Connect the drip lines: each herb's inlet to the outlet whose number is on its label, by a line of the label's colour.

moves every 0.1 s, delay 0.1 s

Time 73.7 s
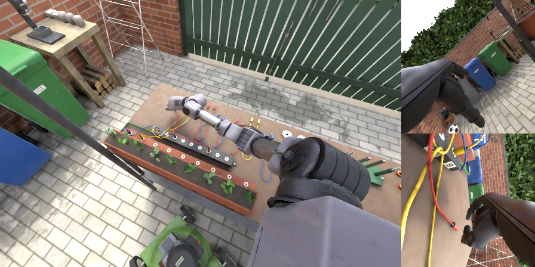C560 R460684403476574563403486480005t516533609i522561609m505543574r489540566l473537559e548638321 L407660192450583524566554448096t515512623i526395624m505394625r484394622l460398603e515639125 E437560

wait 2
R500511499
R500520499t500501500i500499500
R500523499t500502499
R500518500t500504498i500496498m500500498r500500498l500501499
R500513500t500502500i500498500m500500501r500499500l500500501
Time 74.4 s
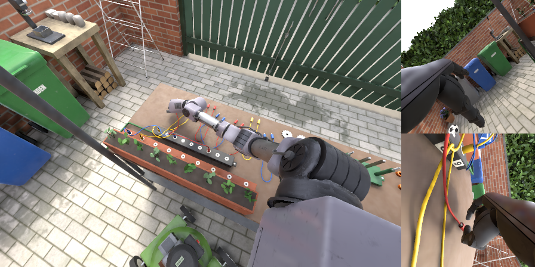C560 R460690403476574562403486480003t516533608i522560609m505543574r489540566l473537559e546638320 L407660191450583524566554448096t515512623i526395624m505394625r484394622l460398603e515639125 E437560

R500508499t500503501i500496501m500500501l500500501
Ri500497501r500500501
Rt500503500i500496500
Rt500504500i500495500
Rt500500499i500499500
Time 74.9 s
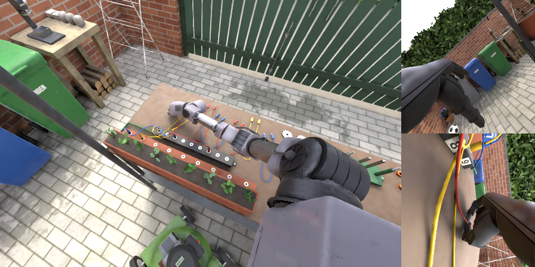C560 R460694403476574562403486480000t516537609i522555609m505543574r489540566l473537560e545638320 L407660192450583524566554448096t515512623i526395624m505394625r484394622l460398603e515639125 E437560

R501500500t500504498i499496498m500500499r500500499l500500499
R502493499t501509495i500492495m500500497r500500497l500500497
R502483495
R505471487496501500500t501506497i500494497m500500497r500500497l500500497
R507463477491503500500t502504498i500495497m500500497r500500497
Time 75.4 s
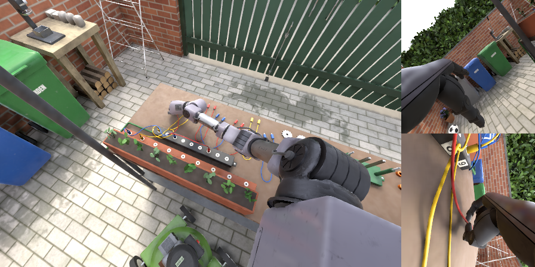C560 R460690402476574562403486480000t515538608i521554610m505544572r489540564l473538557e547639319 L407660192450583524566554448096t515512623i526395624m505394625r484394622l460398603e515639125 E437560

R511461467485505500500t502505498m500500497r500500497l500500498
R513462460479507500500i500494497m500500497r500500497l500500498
R514464454475509500500t502507497i500493496m500500497r500501497l500501498
R515465449472510500500m500500497r500501497l500501498
R515470447470510500500t502509496i499492495m500500497l500501498
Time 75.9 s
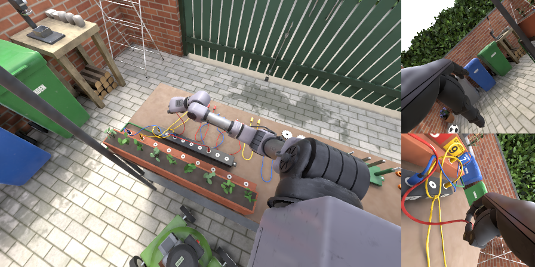C560 R466671383482590540402482495000t515539608i521553610m505544567r489540559l473538554e564637320 L407660192450583524566554448096t515512623i526395624m505394625r484394622l460398603e515639125 E437560

R515473446468510499500t502510495i499491494m500500497r500501498l500501498
R514477449468510499500m500501498
R513480450468511500500r500501499l500501499
R511484452467511500500m500501499r500501499l500501499
R510487455467511500500
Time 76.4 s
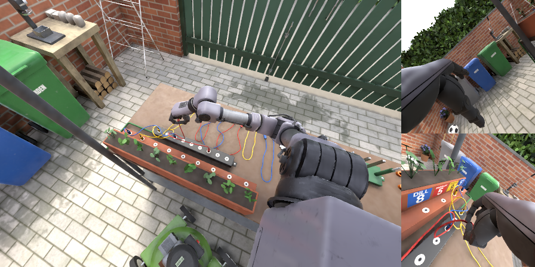C560 R474658354485599491403488523000t515540608i521553609m505544563r488542556l472539551e582625328 L407660192450583524566554448096t515512623i526395624m505394625r484394622l460398603e515639125 E437560

R508490458467511500500
R507495462467511500500
R505501464467511500500
R504506468468511500500
R502515473469511500500t502508496i499492495
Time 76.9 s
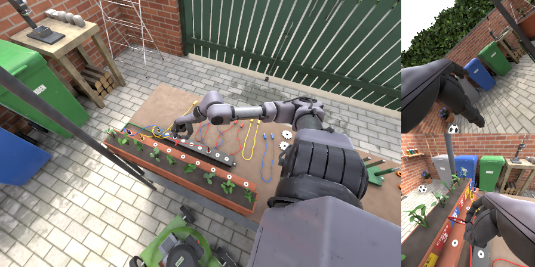C560 R478654333480582446409505542000t515540608i521553609m505545562r488543555l472540551e592609335 L407660192450583524566554448096t515512623i526395624m505394625r484394622l460398603e515639125 E437560

R501524480472510500500t502509496i499491495
R500530488481506500500t502506497i500494496
R500530494491503500500t502504499i500496498
R500522498497501500500t502505498i500495497
R500513500t502504498
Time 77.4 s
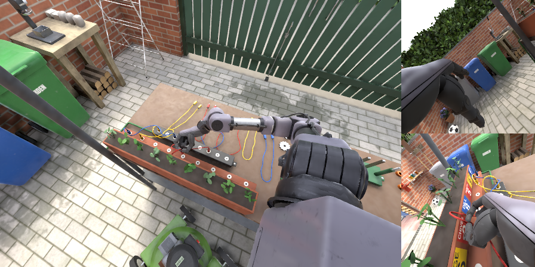C560 R478665321469550419417527549000t515539608i521554610m505545562r488543555l472540551e592622324 L407660191450583524566554448096t515512623i526395624m505394625r484394622l460398603e515639125 E437560

R500505501i500495497m500500501r500500501
Rl500500501
hold
hold
R500502500499500499500
R499504499
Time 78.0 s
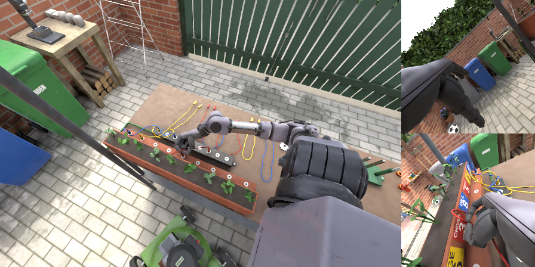C560 R478668320469550419417527549000t515539608i521554610m505545563r488543556l472540551e592625321 L407660191450583524566554448096t515512623i526395624m505394625r484394622l460398603e515639125 E437560

R499505499499500500500
R500506500
R501507500
R500508500
R500508499
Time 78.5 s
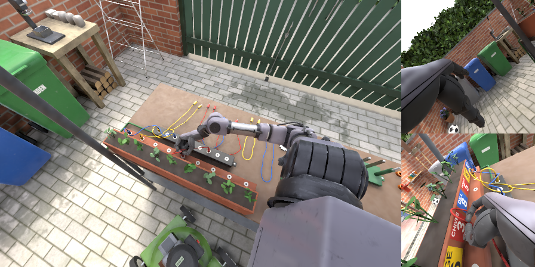C560 R478671320469549418417528548000t515539608i521554610m505545563r488543556l472540551e590628319 L407660192450583524566554448096t515512623i526395624m505394625r484394622l460398603e515639125 E437560

R501509498t501506498
R502511498t501507497i500493496
R503511499t500508497
R502508499t500509496i499492495m500500499l500500499
R502506499t500511496i499491495
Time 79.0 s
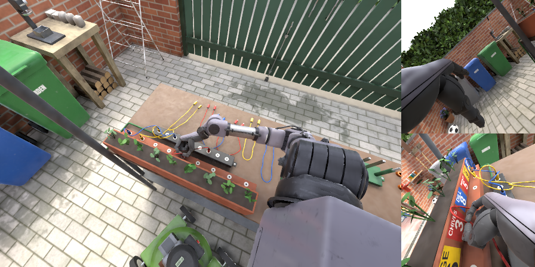C560 R478673320469548418417528548000t517538607i521553609m505545563r488543556l472540551e589630317 L407660192450583524566554448096t515512623i526395624m505394625r484394622l460398603e515640125 E437560

R501501499i499490494r500500499
R501497500
R501496500
Rt501509496i499492495
Rt502507497
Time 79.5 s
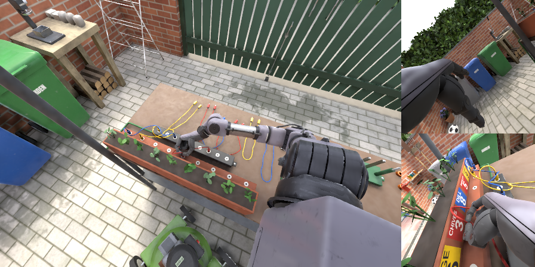C560 R478672320469549418417528548000t515539608i521553610m505545562r488543555l472540551e590629318 L407660192450583524566554448096t515512623i526395624m505394625r484394622l460398603e515639125 E437560

Rt502508496
Ri499491495
R499500501t502505497i500495496m500499503r500499503l500499502
Rt501498499i500502498m500498507r500499505l500499504
R500500501t501493501i501506500m500500508r500497507l501498508
R501498503t501493501i501507501m500501507r500498507
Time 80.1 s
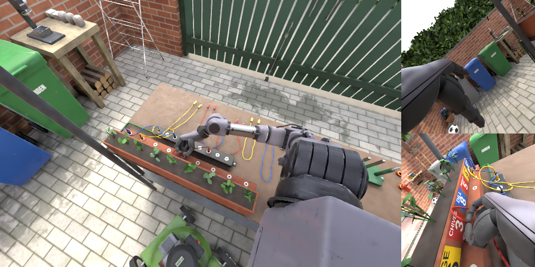C560 R478672320469549418417528548000t515538608i522555608m505543568r488542559l473539554e590629318 L407660191450583524566554448096t515512623i526395624m505394625r484394622l460398603e515639125 E437560

R503491506501500499500m500500505r500499505l500499504
R505484511503500497500t500498500i500502500r500500503
R510479524511501492500
R515478535520502486500
R518482540526501483500
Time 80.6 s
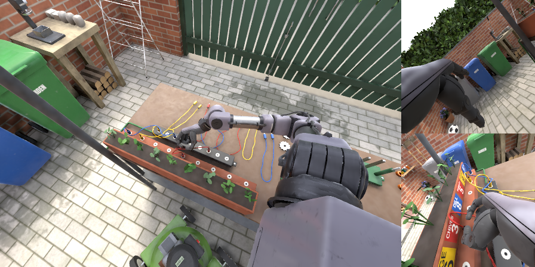C560 R481666328473560425420529552005t516532609i522561609m505543574r489540566l473538559e593620327 L407660191450583524566554448096t515512623i526395624m505394625r484394622l460398603e515639125 E437560

R520489541529501482500
R521496540530501482500
R523499540530500481500
R525503542531500481500
R526506542531499482500
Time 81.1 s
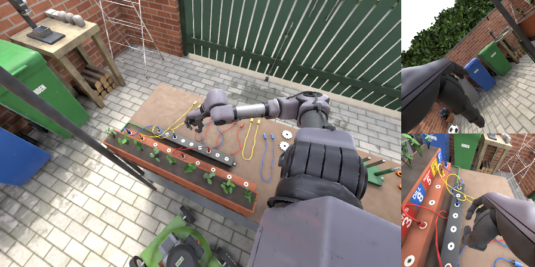C560 R493663351498594467429522567005t516532609i522561609m505543574r489540566l473538559e594604337 L407660192450583524566554448096t515512623i526395624m505394625r484394622l460398603e515639125 E437560

R528510541531499482500
R531513541532499482500
R533518540532499483500
R535522541532498483500
R535526538530498485500
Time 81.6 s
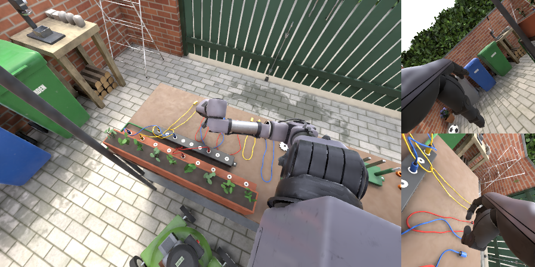C560 R510669376527594522432502573005t516532609i522561609m505543574r489540566l473538559e591625322 L407660192450583524566554448096t515512623i526395624m505394625r484394622l460398603e515639125 E437560

R534529534528498488500
R528531524521498491500
R520529515513499495500
R510521508
R504512503
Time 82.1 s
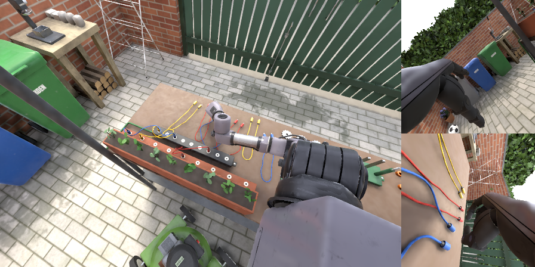C560 R524681390540574554430487570005t516532609i522561609m505543574r489540566l473538559e592634309 L407660191450583524566554448096t515512623i526395624m505394625r484394622l460398603e515639125 E437560

hold
hold
hold
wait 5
R500511500500499500500
R500522499t500502500i500499500
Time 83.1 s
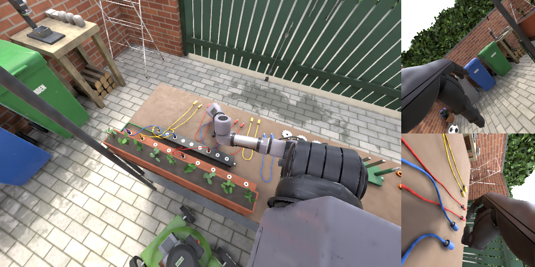C560 R524684391539574554430486570005t516532609i522561609m505543574r489540566l473538559e592635308 L407660192450583524566554448096t515512623i526395624m505394625r484394622l460398603e515639125 E437560

R500525498t500503499i500498499
R499520499t501506498i500496498m500500498r500501498l500500498
R500513500t500503500i500498500m500500501r500501500l500500501
R500507500t500503501i500497501m500500501r500500501l500500501
Ri500497501
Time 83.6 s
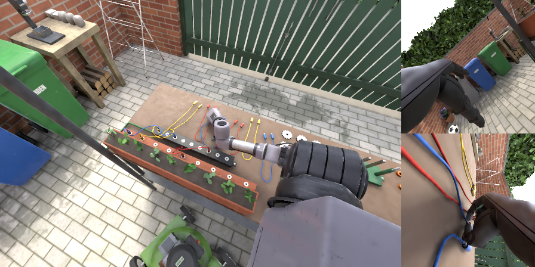C560 R524693390539574554429487569000t516537607i522558608m505543573r489541565l473538558e588639304 L407660192450583524566554448096t515512623i526395624m505394625r484394622l460398603e515639125 E437560

Rt500503500i500496501
Rt500504500i500496501
Rt500499500i500498501
R502501499500500500500t501504498i500496498m500500499r500500499l500500499
R501494499t501508495i499492495m500500497r500500497l500500497
